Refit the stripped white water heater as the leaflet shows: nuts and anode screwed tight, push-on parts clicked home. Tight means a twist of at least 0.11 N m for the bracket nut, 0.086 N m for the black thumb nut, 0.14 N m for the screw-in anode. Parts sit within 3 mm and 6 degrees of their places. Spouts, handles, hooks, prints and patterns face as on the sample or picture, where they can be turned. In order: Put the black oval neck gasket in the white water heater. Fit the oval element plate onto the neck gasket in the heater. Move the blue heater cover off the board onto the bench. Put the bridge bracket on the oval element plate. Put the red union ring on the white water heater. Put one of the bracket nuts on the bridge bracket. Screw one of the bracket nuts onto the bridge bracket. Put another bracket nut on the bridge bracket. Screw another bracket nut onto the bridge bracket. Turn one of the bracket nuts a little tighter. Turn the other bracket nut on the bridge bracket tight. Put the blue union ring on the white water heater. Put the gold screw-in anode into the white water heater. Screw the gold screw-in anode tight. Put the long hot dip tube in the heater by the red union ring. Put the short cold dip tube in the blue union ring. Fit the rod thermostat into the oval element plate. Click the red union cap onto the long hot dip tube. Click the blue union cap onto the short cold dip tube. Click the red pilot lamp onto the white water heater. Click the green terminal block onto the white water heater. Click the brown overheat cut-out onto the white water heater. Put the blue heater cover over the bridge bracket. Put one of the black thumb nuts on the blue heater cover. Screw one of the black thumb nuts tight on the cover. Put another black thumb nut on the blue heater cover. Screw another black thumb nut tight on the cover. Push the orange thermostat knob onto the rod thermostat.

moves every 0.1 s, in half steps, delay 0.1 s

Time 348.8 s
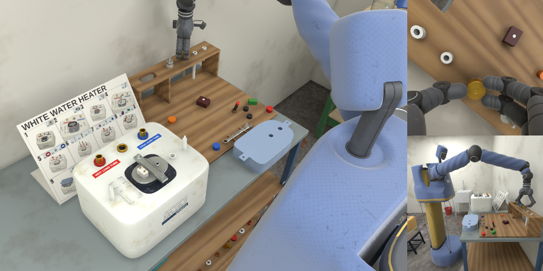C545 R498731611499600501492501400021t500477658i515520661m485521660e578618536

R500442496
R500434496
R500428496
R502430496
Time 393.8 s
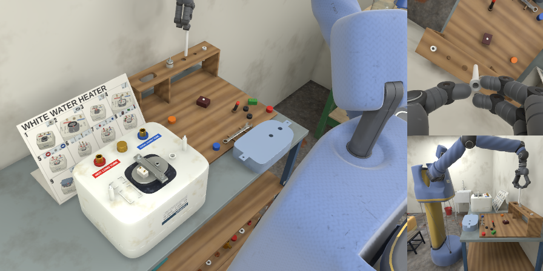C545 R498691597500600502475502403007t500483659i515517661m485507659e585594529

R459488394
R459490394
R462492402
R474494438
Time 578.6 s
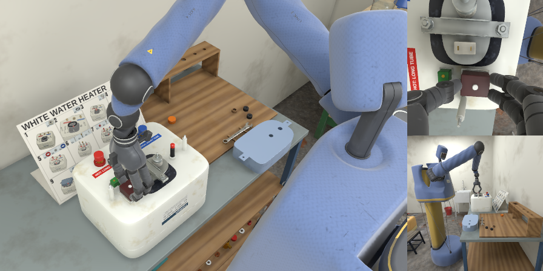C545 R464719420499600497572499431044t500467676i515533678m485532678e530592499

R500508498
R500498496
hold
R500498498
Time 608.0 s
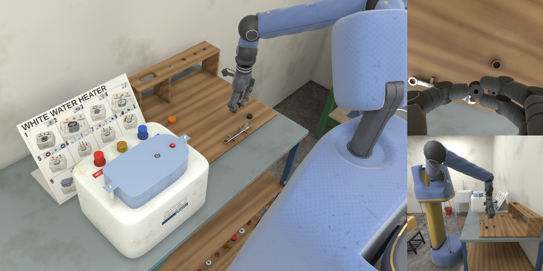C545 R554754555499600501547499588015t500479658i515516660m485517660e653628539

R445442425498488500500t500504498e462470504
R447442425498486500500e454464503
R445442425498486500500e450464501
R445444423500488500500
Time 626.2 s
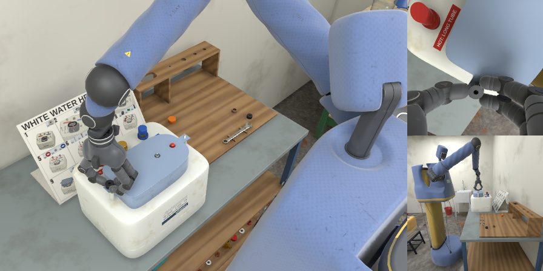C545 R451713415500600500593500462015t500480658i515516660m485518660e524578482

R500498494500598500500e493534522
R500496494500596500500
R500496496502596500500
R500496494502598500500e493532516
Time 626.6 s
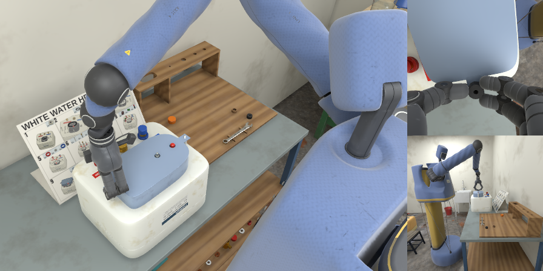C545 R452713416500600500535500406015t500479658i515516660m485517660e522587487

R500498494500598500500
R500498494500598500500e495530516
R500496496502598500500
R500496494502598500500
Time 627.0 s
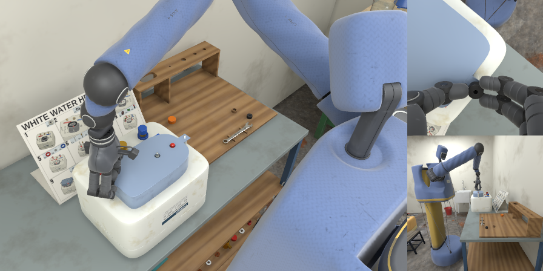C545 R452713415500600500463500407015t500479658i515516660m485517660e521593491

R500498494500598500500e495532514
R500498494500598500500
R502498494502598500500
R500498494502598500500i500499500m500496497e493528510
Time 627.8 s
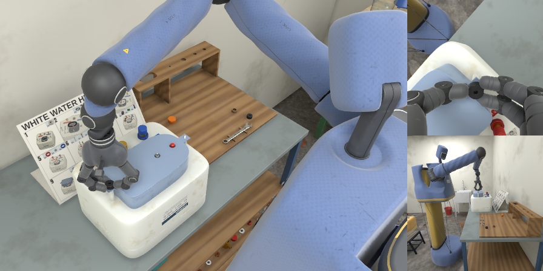C545 R452713415499600500401499513015t500479659i515516660m485518660e520599493

Rt500496500i500504500m500504500
R500498498
Ri500503500m500503500
Ri500503500
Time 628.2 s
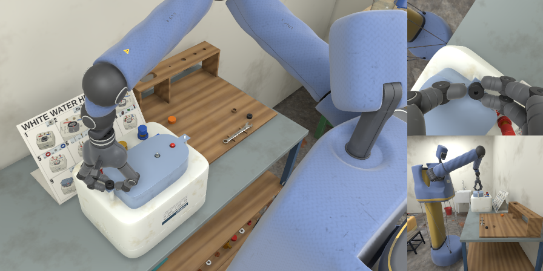C545 R452713415500600500402500518022t500475659i515519660m485521660e520598493

Rt500501500i500503500
R500498496502474500500
R500498498502436500500e503480490
R500498498500412500500
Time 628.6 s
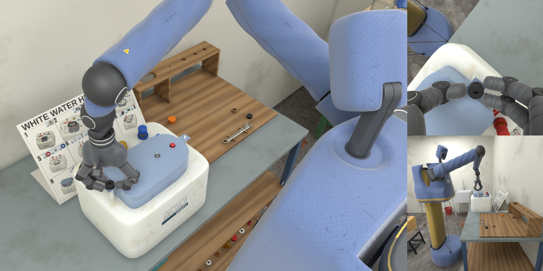C545 R452713415499600500400499504024t500476659i515522660m485523660e520598493

R502500498500404500500e507474490
R500498500500404500500
R500498498500404498500e505472486
R498498498500404498500
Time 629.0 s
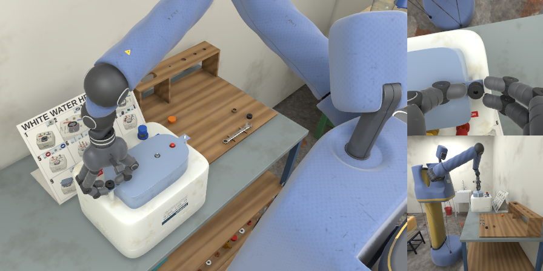C545 R452713415499600500421500438024t500476659i515522660m485523660e522592490

R498498498500404500500e505472486
R500498498500404500500
R500498498500404500500e505470482
R500500498500402500500
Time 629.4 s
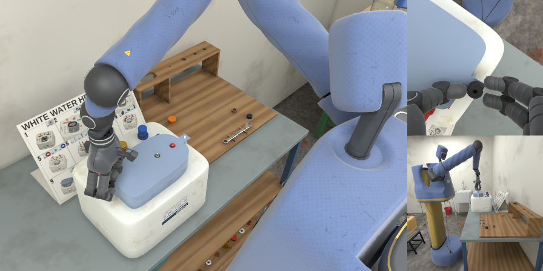C545 R452713415500600500482500402024t500476659i515522660m485523660e523585486

R498498498500400500500e505470480
R498498498500400500500
R498496496500400500500e504470476
R500498496500400500500
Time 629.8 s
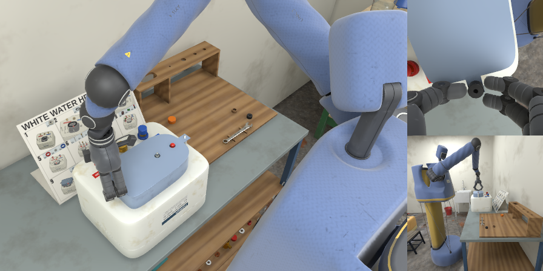C545 R451713415500600500553500415024t500476659i515522660m485523660e524578481

R500498496500400500500e504468472
R500498496500400500500
R500498496500400500500
R500498496500400500500e504470470
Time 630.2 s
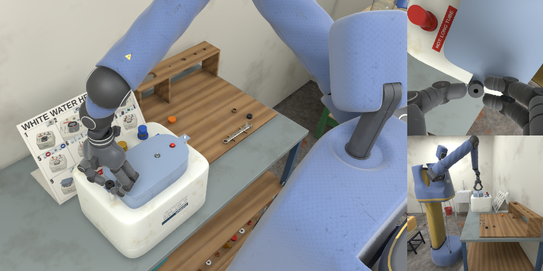C545 R451713415499600500599501484024t500476659i515522660m485523660e525569474

R500498498500400500500
R502498496500400500500e504470466
R502500496500400498500
R502498496500400500500
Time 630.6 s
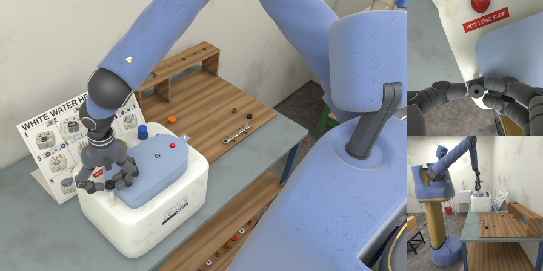C545 R451713415500600500583500556024t500476659i515522660m485523660e526562465

R502498498500400500500e506472464
R502496498500400500500
R502498496500400500500e503474458
R502498498500400500500
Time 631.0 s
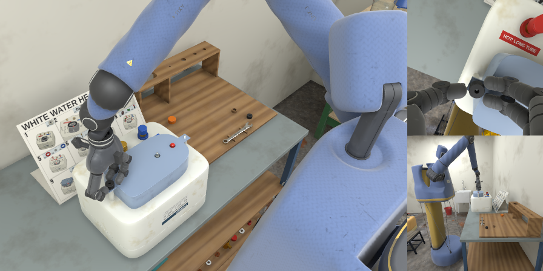C545 R452713414499600501531500595024t500476659i515522660m485523660e527557459

R500498498500400498500
R502498498500400498500e501478458
R502498498498400500500
R502498500498412500500t500506500i500495500m500495500
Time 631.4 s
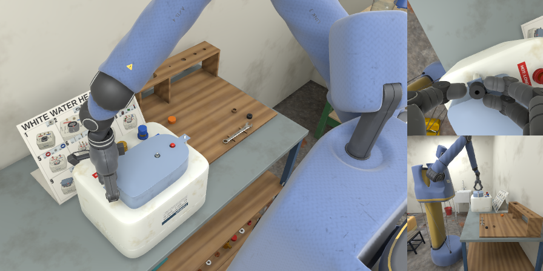C545 R452713414500600500449500586024t500476659i515522660m485523660e528550447

R502498500500440500500e498502498
R500498498500468500500i500495500m500495500e497512520
R500498498500488500500t500498500i500495500m500499500
Rt500498499i500495500
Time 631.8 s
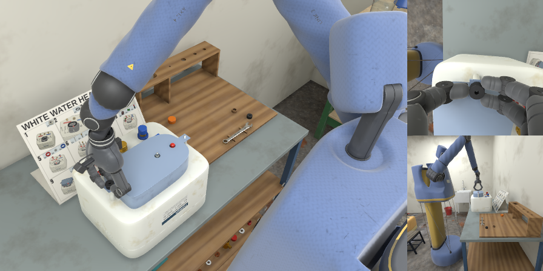C545 R452713414500600500426500567016t500480659i515518660m485519661e528550447

Rt500501498i500500499m500499499
R502498496500500500500t500504498i500500499m500497499
R502498498500516500500t500503499
R500498498500554500500t500503499i500499499m500497499
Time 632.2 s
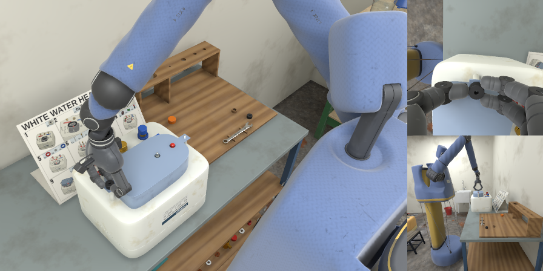C545 R452713414500600500427500568016t500480658i515517660m485519660e528550447

R500498498500586500500i500498499
R500498496500598500500m500496498
R500498496502600500500t500503499i500497499e493528543
R500498496502600500500
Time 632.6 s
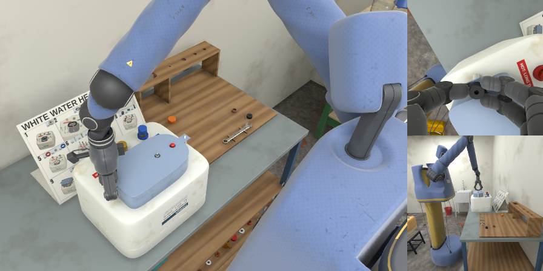C545 R451713415500600500490500599015t500480658i515517660m485519660e527556458

R500498496502600502500t500504498m500496498
R500498498500600502500i500497498e495530540
R502498498500600500500t500504498i500496498m500495498
R502498496500600500500
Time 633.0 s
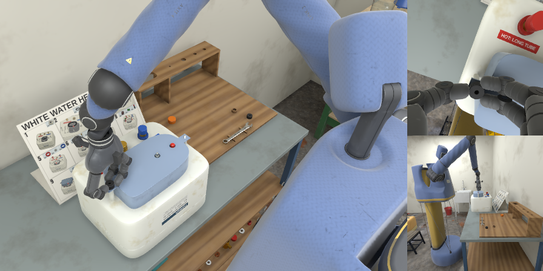C545 R451713415499600500553500585015t500480658i515517660m485518660e527561464

R502498496500600500500
R502498496500600500500e494532532
R502498496502598500500
R502496496502598500500
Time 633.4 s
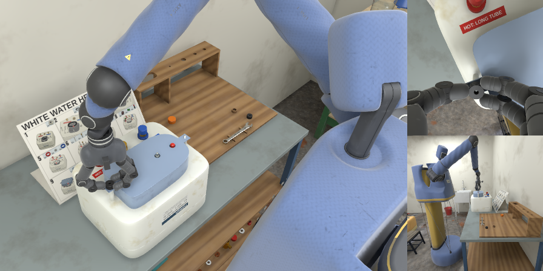C545 R451713415500600500597500526015t500480658i515517660m485518660e526568473

R502496496500600502500
R502496496500600502500e494534528
R502498496500600500500
R502498494502600500500
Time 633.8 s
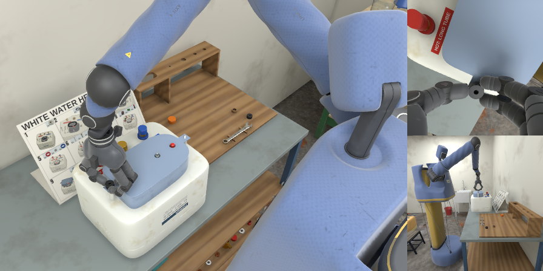C545 R451713416499600500588501453015t500480659i515516660m485518660e525575479

R502496494502600500500e491534523
R500498494500600500500
R500496494500600500500e495532520
R500496496500600500500
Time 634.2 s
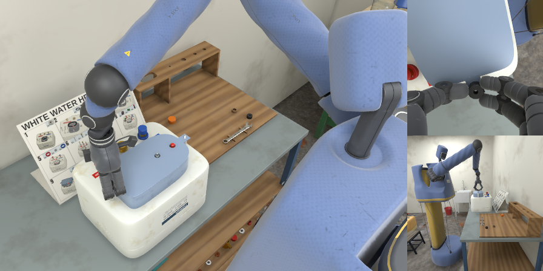C545 R452713416500600500523500403015t500479659i515516660m485517660e523584486

R500496494502598500500
R500496494502598500500e493530516
R500496494500598500500
R500498494500596500500e495530516
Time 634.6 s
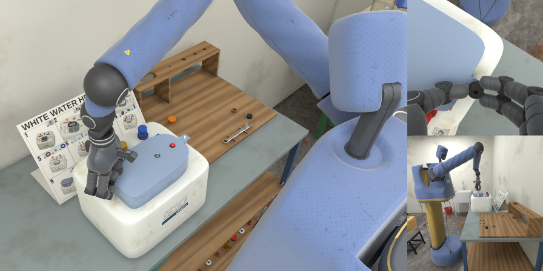C545 R452713415500600500452500412015t500479659i515516660m485517660e522591490

R500498494502596500500
R500496494502596500500
R500496494500596500500e495528512
R500498494500596500500
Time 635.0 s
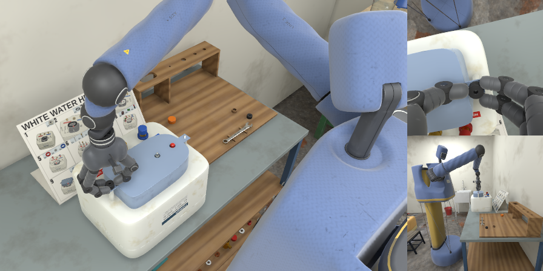C545 R452713415500600500409500458015t500479659i515516660m485517660e521596492

R500498494502590500500t500504499i500498499m500497499e494520506
R500496494502568500500t500501500i500499500m500499500e500494496
R500496494500542500500t500499500i500501500m500501500e505474490
R500498494500520500500t500498500i500502500m500502500
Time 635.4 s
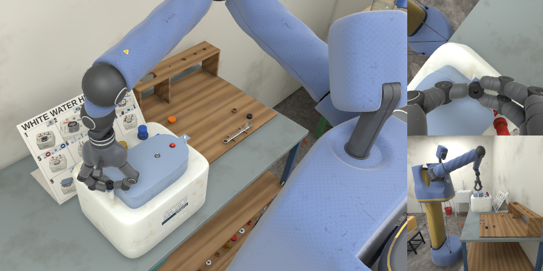C545 R452713415500600500401500514016t500479659i515516660m485518661e520599493

Rt500496500i500504500m500504500
R500498498i500504500
Rm500503500
Rt500500499i500503500m500502499
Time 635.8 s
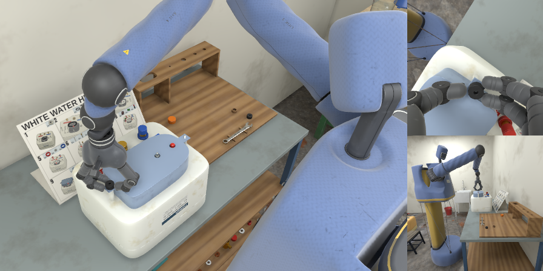C545 R452713415500600500402500520023t500475659i515520660m485522661e521596492

Rm500501499
R500498496500474500500
R500500498500434500500i500501500e503480492
R500500498500410500500
R502498498500404500500
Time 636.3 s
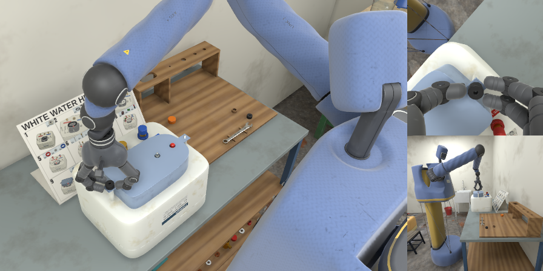C545 R452713415500600500401500488025t500475658i515522660m485523660e521592490

R502498498500404500500e507472486
R498496500500402500500
R498498500500402500500
R498498498500404500500e505472484
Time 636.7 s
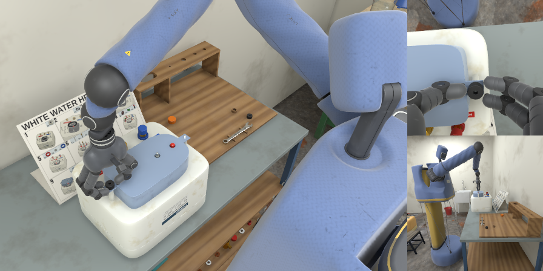C545 R452713415499600500434500425025t500475658i515523660m485523660e523586487

R500498498500404500500
R500496498500404500500e505468480
R500498498500404500500
R498498498500402500500
